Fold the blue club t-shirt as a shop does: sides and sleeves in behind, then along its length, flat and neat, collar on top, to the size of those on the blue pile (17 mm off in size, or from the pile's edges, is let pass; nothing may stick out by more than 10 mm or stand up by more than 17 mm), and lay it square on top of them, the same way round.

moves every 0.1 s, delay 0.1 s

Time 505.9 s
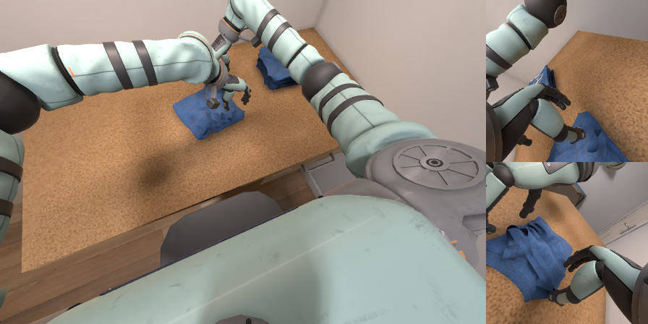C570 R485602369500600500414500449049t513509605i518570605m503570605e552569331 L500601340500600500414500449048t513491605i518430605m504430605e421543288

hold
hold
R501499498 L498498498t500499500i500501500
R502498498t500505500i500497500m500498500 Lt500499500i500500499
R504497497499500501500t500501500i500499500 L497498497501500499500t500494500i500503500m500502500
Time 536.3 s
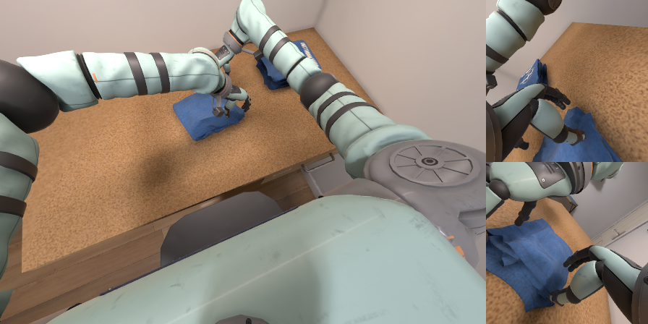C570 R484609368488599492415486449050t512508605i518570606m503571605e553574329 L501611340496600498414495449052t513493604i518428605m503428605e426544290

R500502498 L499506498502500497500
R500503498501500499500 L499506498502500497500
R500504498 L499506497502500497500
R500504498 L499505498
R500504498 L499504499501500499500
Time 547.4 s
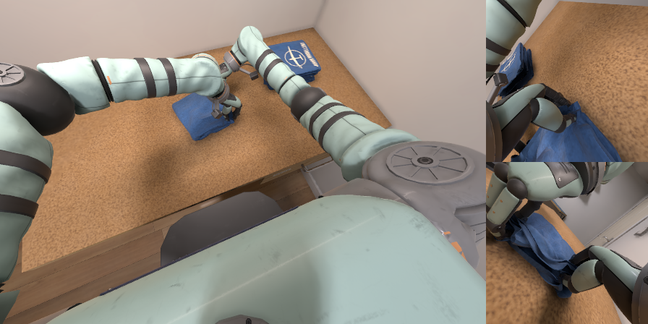C570 R479619364471594483419467452001t515538602i518552605m504551605e548581325 L494619339481597489417478450003t514465602i518450605m504449604e429546291

R498498497501499498500 L498498497
R498496497501500497500 L498496497500500499500
R497494497501500497500i498475487 L498493497501500499500
R497492496502500497500 L498491497501500499500
R497489496502500497500 L498490497501500498500i498526487
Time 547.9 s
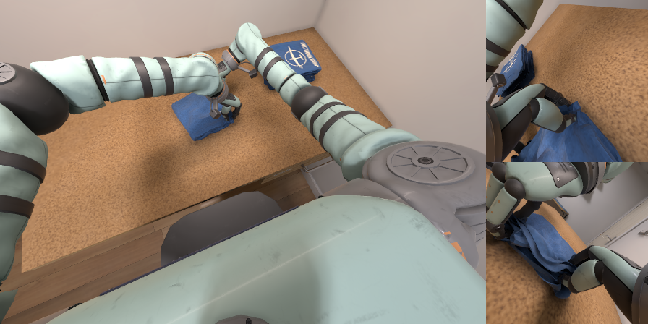C570 R478618364474595484418470451001t515537602i518551605m504551605e548581325 L494618339482598489416479450003t514465602i518450605m504449605e427545290

R498489497502500497500t504529481 L498490497
R498489498502500496500 L498490498501500499500
R497489497502500496500m500487494 L498490498501500498500t505469481
R497490497502500497500 L497490498m500512494
R497490497502500497500 L498490497500500498500
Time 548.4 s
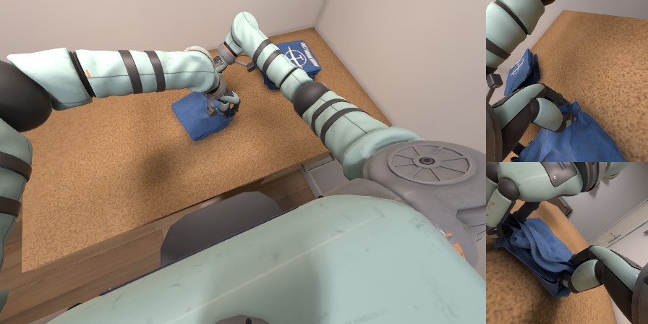C570 R477613363481598488416478450001t515537602i518551605m504551605e549579326 L493612338485598491415483450003t513465602i517450605m504449604e424543289

R498489497502500496500t504530481 L498490497501500498500
R498490497502500496500 L498491498
R498492497502500497500i498474487 L498492498500501499500
R498493498m501487493 L498494498
R499495498501500499500 L499495498501500499500
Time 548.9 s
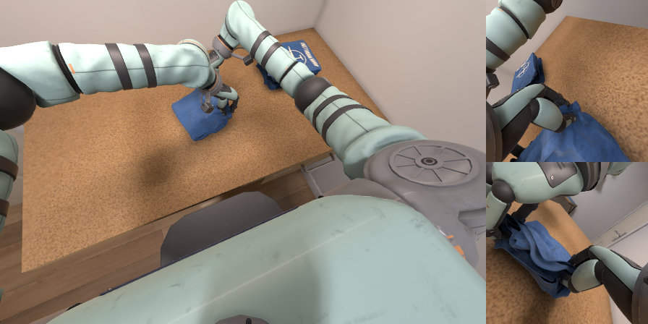C570 R476608362487599492415485449001t514537602i518551605m503551605e550576328 L492608338487599492415485450003t513465602i517450605m505449604e421541289

R499496498
hold
Rm502487494
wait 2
Rt504531480
hold
Rm501486493
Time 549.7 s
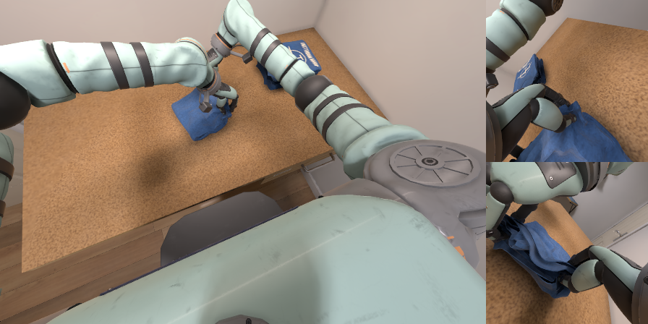C570 R476607362488599493415486449001t514537602i518551605m504550605e550576328 L492607338488599493415486450003t513465602i517450605m505449604e420540288

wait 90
R500497498 L499497498
R499496498500500499500 L499496498
R498495498 L498495498500500499500
R497493497501500499500 L497493497
R496491496 L496491496501500499500
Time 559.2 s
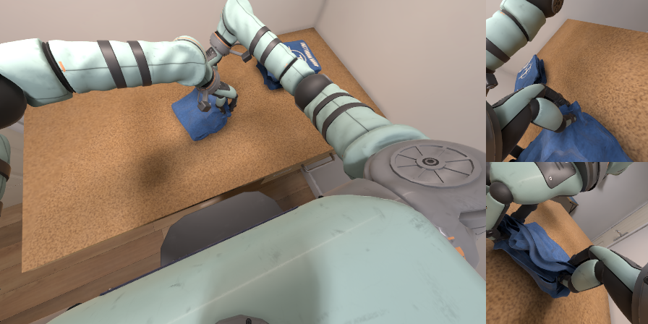C570 R475606362489599493415487449001t514537602i518551605m504550605e549575328 L491606337489599493414487450003t513465602i517450605m505449604e420540288

R496490496501500499500 L495490496501500499500
R495489496501500498500 L494489496501500498500
R494488495501500498500 L494488495501500498500
R493488494501500498500 L493488495501500498500
R494488495501500498500 L493488495501500498500i499527486
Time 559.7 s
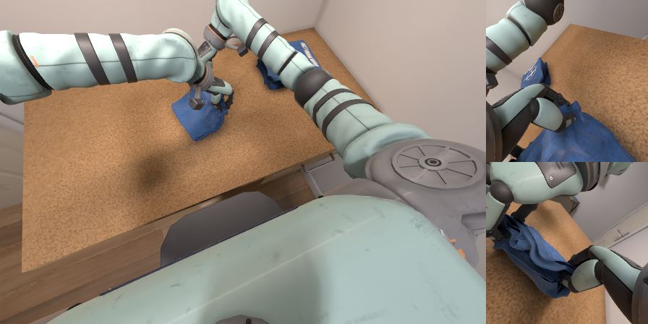C570 R473602360492600495415490449001t514537602i518551605m504550605e548573329 L489601336491599495414490450003t513465602i517449606m505449605e415537286

R493488495 L493489495501500498500
R492489494501500499500 L492490494
R492490493502500498500 L492490494501500499500
R492490494 L492490494501500498500
R491490494501500498500 L491491493501500498500
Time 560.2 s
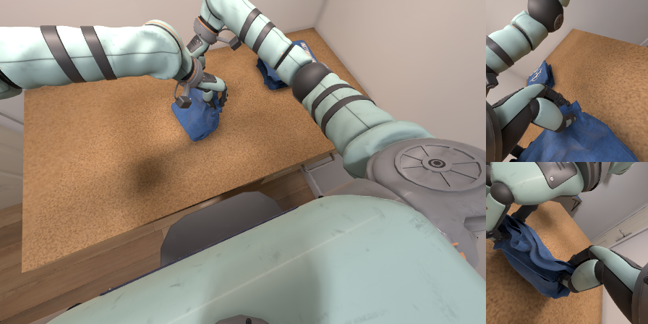C570 R469596358495600497414495448001t514537603i518551605m504550605e546569330 L485596333495600497414494449003t513465602i518449606m505449605e409534283

R491491493501500498500 L491492493501500498500e489496493
R491492493501500498500 L490492494501500498500
R491493493 L490492493
R491493493501500499500 L491493493501500499500
R492493494501500499500 L492494494501500498500
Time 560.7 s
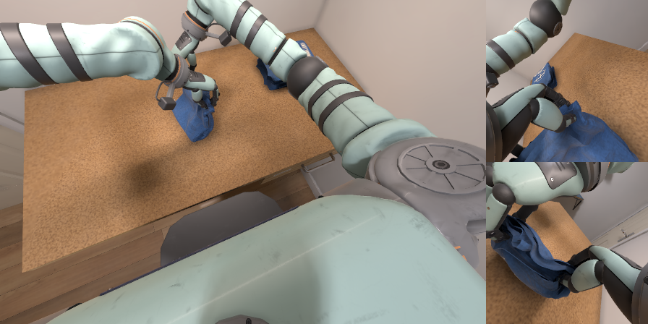C570 R464592355499600499414498448001t514537603i518551605m504550605e542567331 L480592330498600499414498449003t513465602i518449606m505449605e403532279

R494494495501500499500 L494495495
R495496496501500499500 L495496496500500499500
R497496497 L497497497
R498497497 L498497498
hold
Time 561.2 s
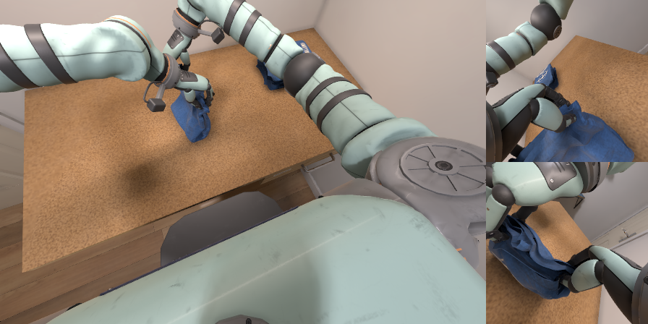C570 R461591353500600500414500448001t514537603i518551605m504550605e539565331 L477590329500600499414500449003t513465602i518449606m505449605e399532276

hold
L501499498
hold
L500499499501500500500
L500498499
R501498499
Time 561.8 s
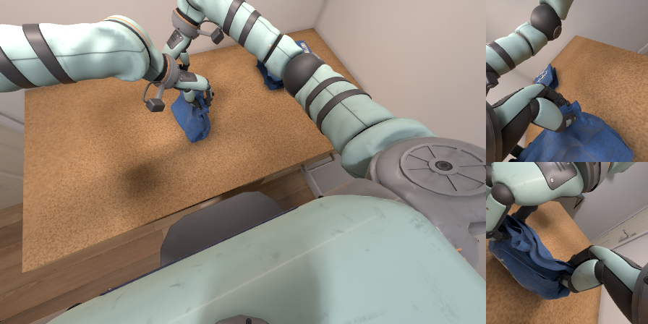C570 R460591353500600500414500448001t514537603i518551605m504550605e539565331 L476590329500600500414500449003t513465602i518449606m505449605e398532276

hold
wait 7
L500498498
R499496498 L499497498
R497494497 L497495497
R496493496 L495493496
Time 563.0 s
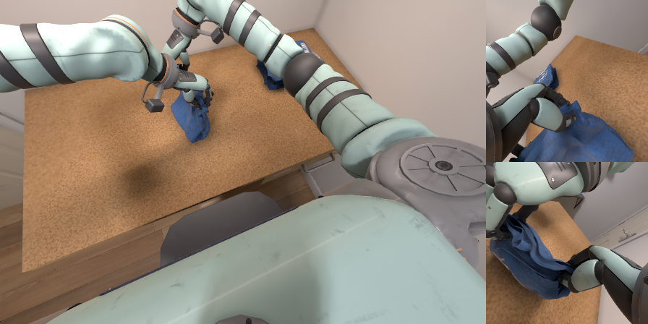C570 R460590353500600500414500448001t514537603i518551605m504550605e539565331 L476590328500600500414500449003t513465602i518449606m505449605e398531276

R495492495 L495492495
R495491495 L495491495
R496490496 L495490496
R496490496 L496490496
R497491497 L497491497
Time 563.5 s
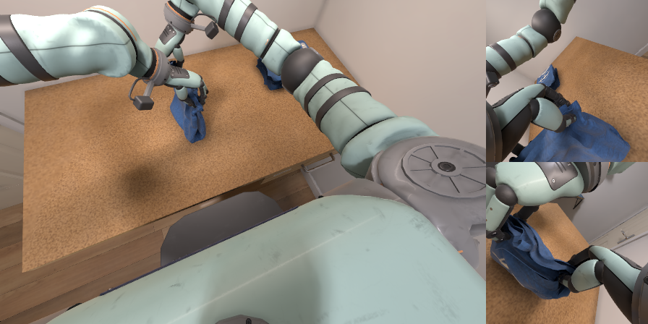C570 R458586351500600500414500448001t514537603i518551605m504550605e537562332 L473586327500600500414500449003t513465602i518449606m505449605e395529273

R498492497 L497492497
R499493498 L498494498
R499495498 L500495498
R500497499
R501498499 L500498499
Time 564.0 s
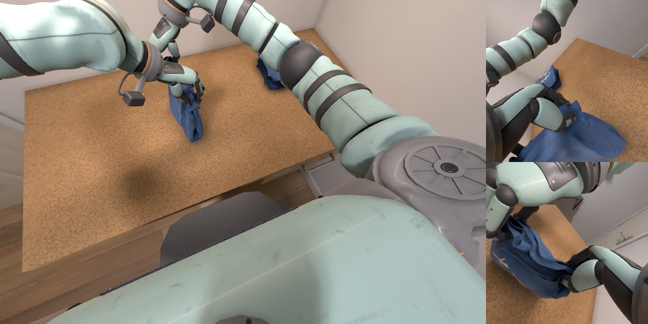C570 R456583350500600500414500448001t514537603i518551605m504550605e536560332 L472583326500600500414500449003t513465602i518449606m505449605e394527272

hold
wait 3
L501498499
L502498499
hold
L501499499
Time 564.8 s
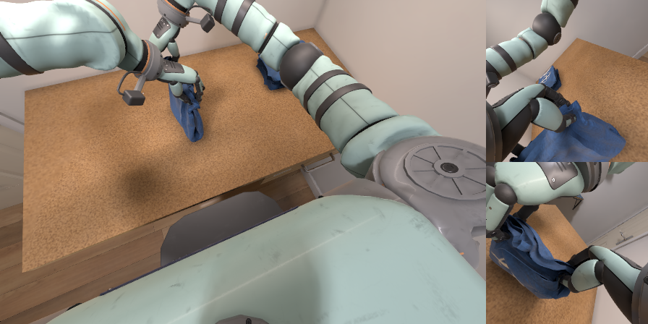C570 R456583350500600500414500448001t514537603i518551605m504550605e536560332 L472583326500600500414500449003t513465602i518449606m505449605e394527272

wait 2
R501495499 L501496499
R501488498e498486498 L501488498e501501498
R501479498501500500500e498474495 L501480498e501498496
R501473497e497469493 L501474498501500500500e503493495
R501472497e495470493 L501472497t505469481e503491495
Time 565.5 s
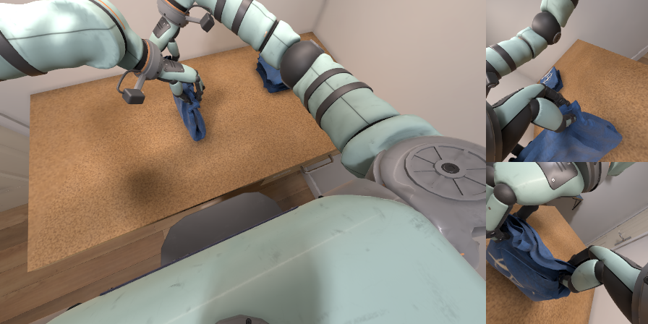C569 R456582352500600501414500448001t515537603i518551605m504550605e535558332 L471582327500600500414500449003t513465602i518449606m505449605e394530272

R500477499e494473492 L500477499e504490496
R500480500e494476492 L500481500m499513494e504491496
R500482500e494478492 L500482500e504491497
R501483500e494479492 L500483500e504492497
R501487499e493481491 L501487499e505495497
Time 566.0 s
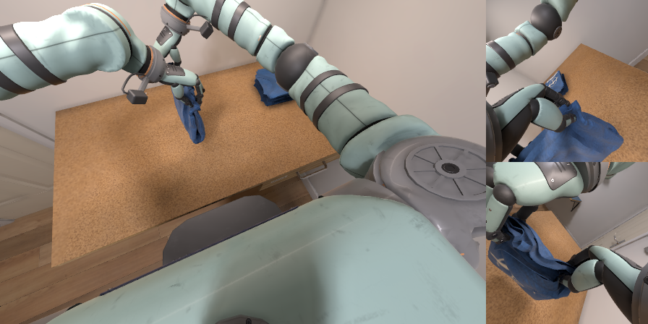C567 R453582357500600501415500448001t515537603i518551605m504550605e531555334 L469582333500600501414500449003t513464602i518449606m503449605e393535275

R501495498 L501495499500500500500e504502499
Le501505500
R500501500
hold
R500497499500500500500
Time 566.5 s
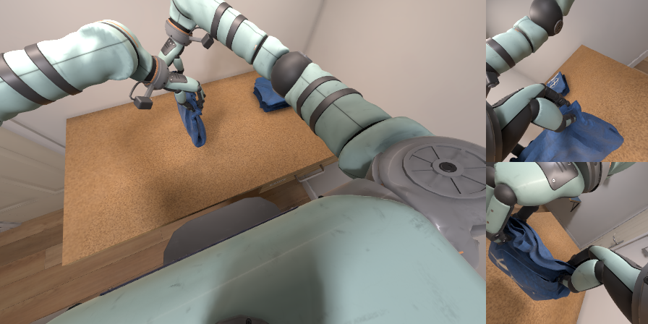C565 R452586360500600501415501448001t515537603i518551605m504550605e529558335 L468585336500600500414500449003t513465603i517449606m502450605e393541277

L501497498500500500500
hold
hold
hold
hold
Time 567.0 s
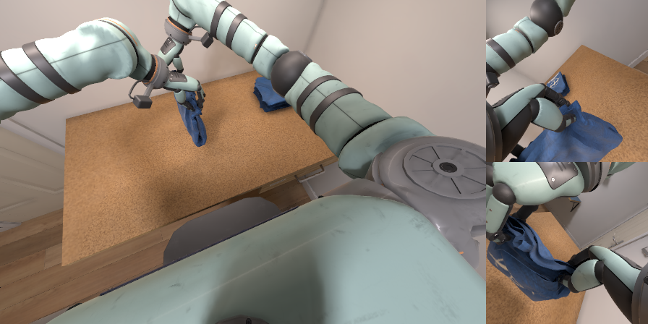C565 R452585360500600500415501448001t515537603i518551605m504550605e529558335 L468585335500600500414500449003t513465603i517449606m502450605e393541276

R501498499
hold
hold
hold
hold
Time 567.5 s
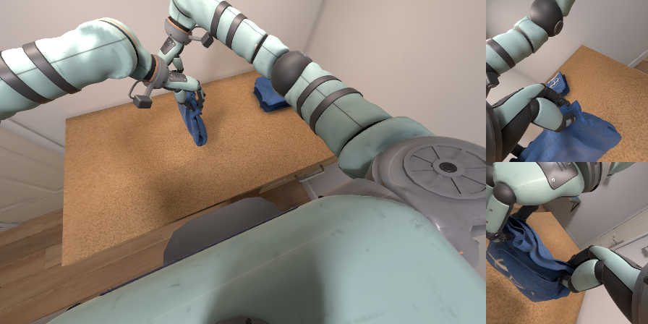C565 R452585360500600500415500448001t515537603i518551605m504550605e529558335 L468585335500600500414500449003t513465603i517449606m502450605e393541276

hold
hold
hold
hold
hold
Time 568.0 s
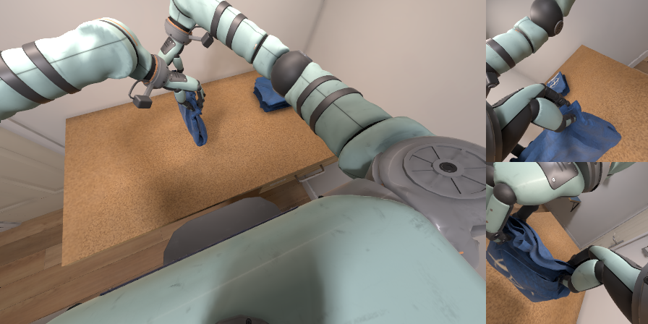C565 R452585360500600500415500448001t515537603i518551605m504550605e529558335 L468585335500600500414500449003t513465603i517449606m502450605e393541276

hold
hold
B500496500
B500487500
B500475499
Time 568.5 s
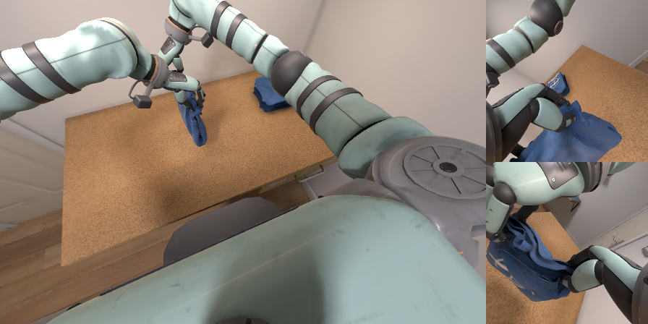C565 R452585360501600501415501448001t515537603i518551605m504550605e530558335 L468585336501600500414501449003t513465603i517449606m502450605e394541277

B500464499
B500454499
B500446499
B499440498
B499437498
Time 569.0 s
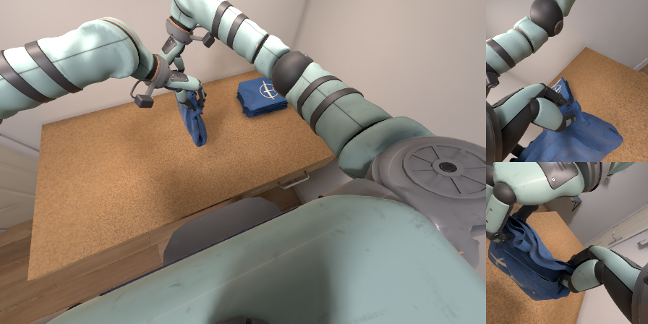C565 R452585360500600500415500448001t514537603i518551605m504550605e527558334 L468585336500600500414500449003t513465603i517449606m502450605e391541275

B500438499
B500440499
B500445498
B500452498
B500462499
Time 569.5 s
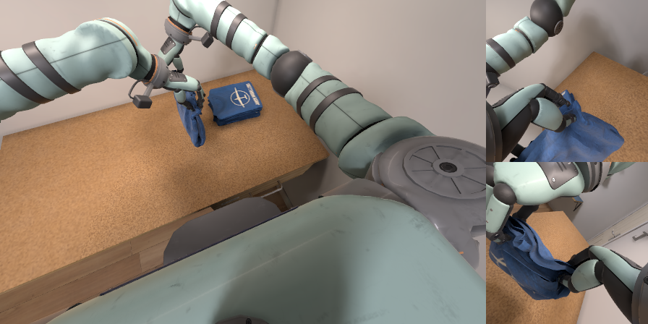C566 R452585360500600500415500448001t514537603i518551605m504550605e525558333 L468585335500600500414500449003t513465603i517449606m502450605e390541275

B500473500
B500485500
R496498496500500499500
hold
R498498498
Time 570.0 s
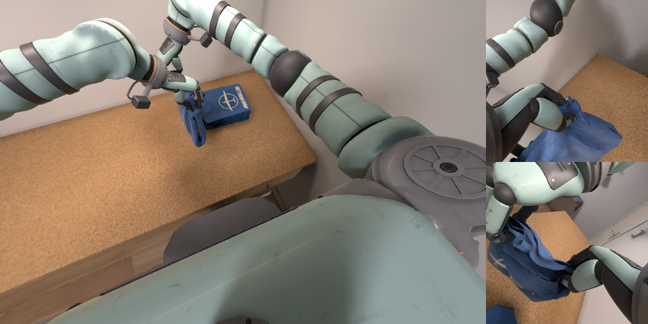C566 R451585359501600500415500448001t514537603i518551605m504550605e527557334 L467585335500600500414500449003t513465603i517449606m502450605e392541276

hold
hold
hold
hold
hold
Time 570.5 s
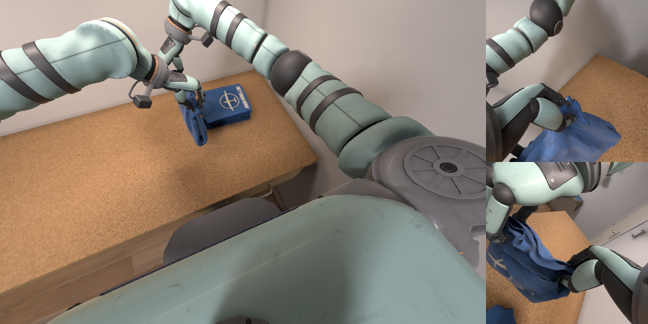C565 R452585360501600500415500448001t514537603i518551605m504550605e528557334 L468585335500600500414500449003t513465603i517449606m502450605e393541276

hold
hold
hold
hold
hold
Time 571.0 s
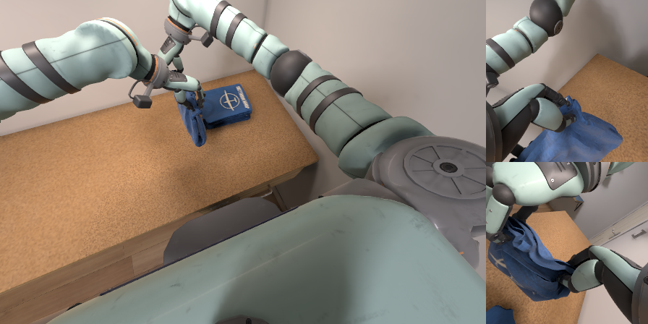C565 R452585360501600500415501448001t514537603i518551605m504550605e529557335 L468585335500600500414500449003t513465603i517449606m502450605e393541276

hold
hold
hold
hold
hold
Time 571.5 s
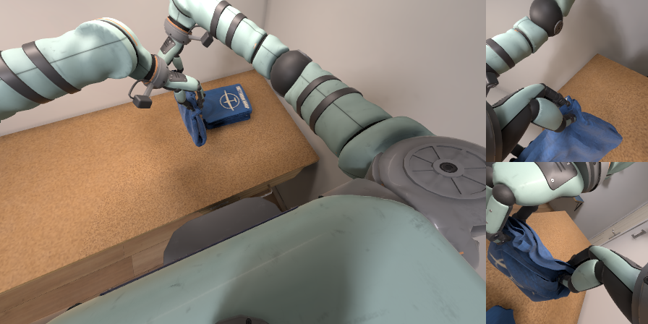C565 R452585360501600500415501448001t514537603i518551605m504550605e529557335 L468585335500600500414500449003t513465603i517449606m502450605e393541276

R501498499
R501498500 L501499500
R501497502501500500500 L501498501
R502497503 L501497502501500500500
R502497504501501500500 L501497504
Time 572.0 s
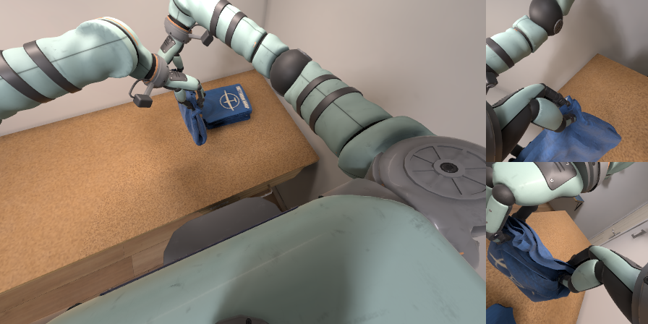C565 R452585361501600501415501448001t514537603i518551605m504550605e528557335 L468585336500600500414500449003t513465603i517449606m502450605e394541277

R502496505502501500500 L502497505501501499500
R503496507 L502496507502501499500
R504496508502500500500 L501496508
R503495509503501499500 L502495509502501499500
R503494510503501499500 L503495510502501499500
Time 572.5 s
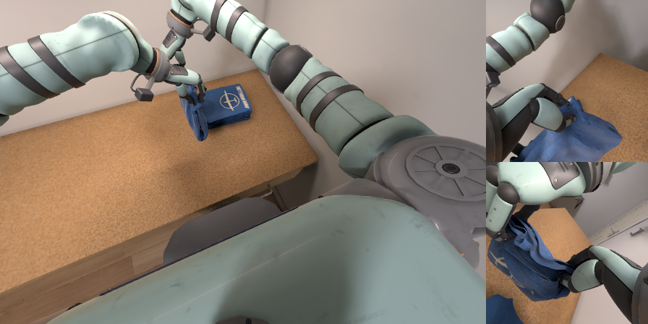C565 R453584365501600504414503449001t514537603i518551605m504550605e528555335 L468584340501600503413502450003t513464603i517449606m502450605e395542278

R504495512503501500500 L502495511503501499500
R505495514504501500500 L503495513503501499500
R506494515504501500500 L504495514503501499500
R508494515504501499500 L504494515503501498500
R509494515505501499500 L506494515503501498500
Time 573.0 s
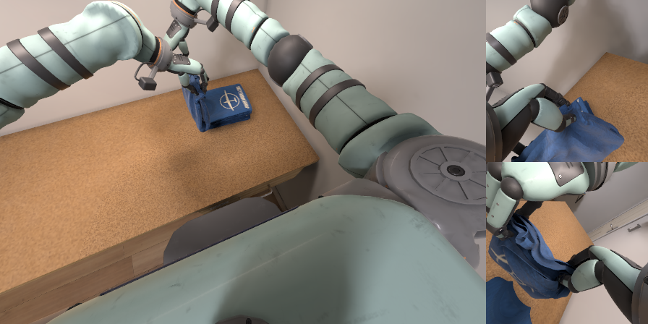C565 R455582374502600510413506451001t514537603i518551605m504550605e526550335 L470582348504600507412507452003t513464602i517449606m502449605e399543281

R509495515505502500500 L507495515503501499500
R510496515504502500500 L508495514503501499500
R511496515504501499500 L509496514503501499500
R512496514505501499500 L510497513504501498500
R514496513505501500500 L510497512504501498500
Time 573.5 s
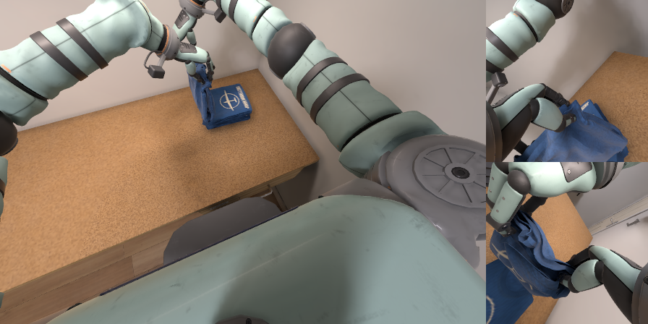C565 R460580384503598517412511454001t514537603i518551605m504550605e525546335 L474580358507599512412511455002t513464602i517449606m502449605e406544285

R515497512504501500500 L511497512503501499500
R515498511504501499500 L513498512503501499500
R516498511504502499500 L513499511503501499500
R516498510504502499500 L513498510504501498500
R516499509504501499500 L514498509504501498500
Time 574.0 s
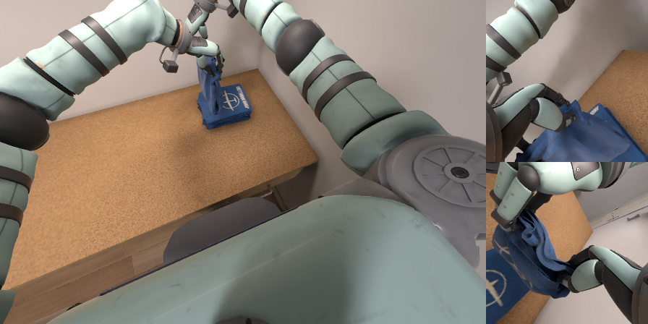C566 R469579392505597525411515457001t514537603i518551605m504550605e529545337 L481579365510598517411516458002t513464602i517449606m502449605e414546289

R517499509505501500500 L514499508503501499500
R517499508505501500500 L514499508503501499500
R518499508504501499500 L515499508503501498500
R518499507504501499500 L515499507503501498500
R518500507504501500500 L515499506504501499500
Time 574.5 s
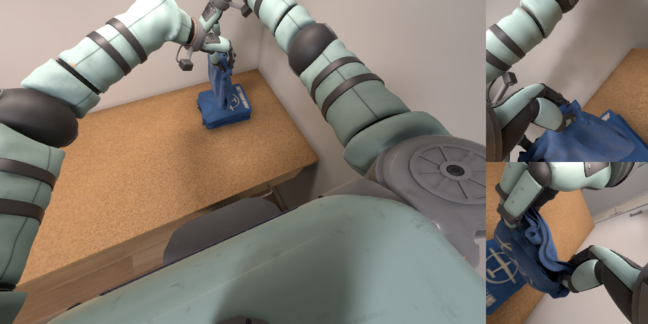C566 R478580398506594532411520460001t514537603i518550605m504550605e536547338 L489580371513597522411521461002t513464602i517449606m502449605e423548292

R518500506504501500500 L515500506504501499500
R517499505504501499500 L515500505503501498500
R516499505504501499500 L515499504503501498500
R515499504503501500500 L514499504503501499500
R514500503503501500500 L512499503503501499500
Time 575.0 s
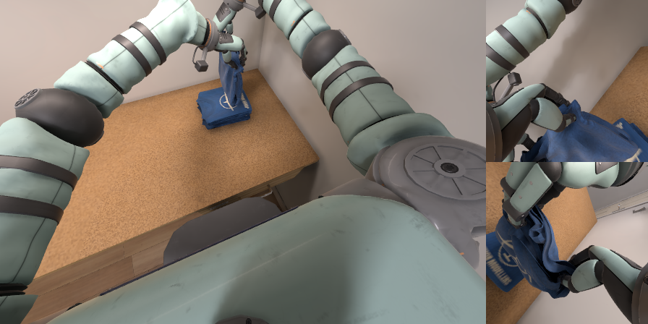C566 R487580403507592539410523463001t514537603i518550605m504550605e545550339 L498580375516595527410525464002t513464602i517449606m502449605e432549294

R512499503503501499500 L511499503
R510499502503501499500 L510499502502500499500
R509499501502501500500 L509499501502501499500
R508499501502501500500 L507499500502501499500
R506499500 L506499500
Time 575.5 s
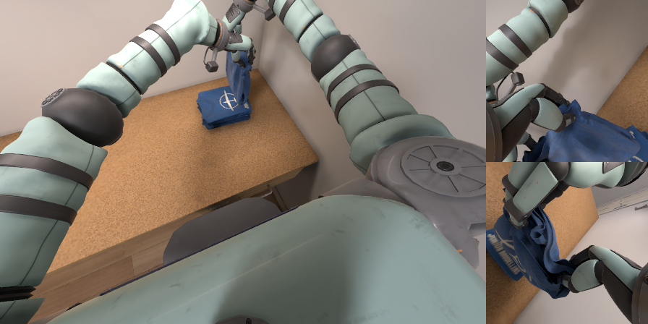C566 R494581405508590543409525466001t514537603i518550605m504550605e551552339 L504581378518594530410528466002t513464602i517449606m502449605e440550295

R505499500501500500500 L505499500
R504499500501500500500 L504498499501500499500
R502498499 L502498498
R501498498 L500498498501500500500
R500498498501501500500
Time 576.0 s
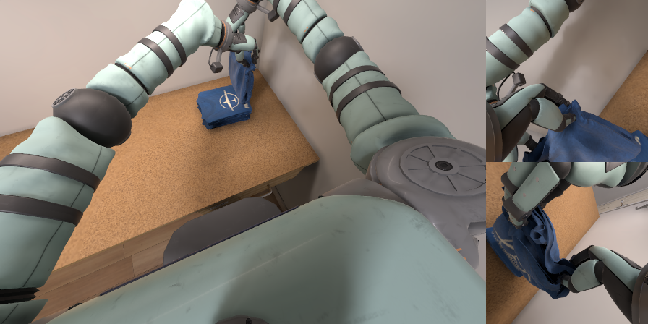C566 R496581406508589544409525466001t514537603i518550605m504550605e553553339 L506581379519593531410529467002t513464602i517449606m502449605e443550295

hold
L500498497
hold
hold
hold
L498497496
